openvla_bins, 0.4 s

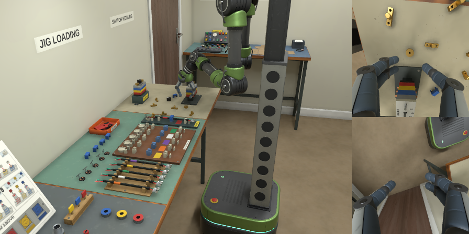R 433 -428 2283, 2 91 41, -55 36 -76, 62, tips 0 -40 145, 12 39 146, -12 39 147. L 59 -133 1884, 2 91 41, -95 -10 28, 48, tips 0 33 145, 12 -32 146, -12 -32 146. Base. Camera 743, -2 -91 -41

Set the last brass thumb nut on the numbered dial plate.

128 128 128 128 128 128 127 128 128 128 128 128 128 128 128 128 128 135 130 128 128 128 98 128 128 128 128 128 128 128 128 128 128 128 128
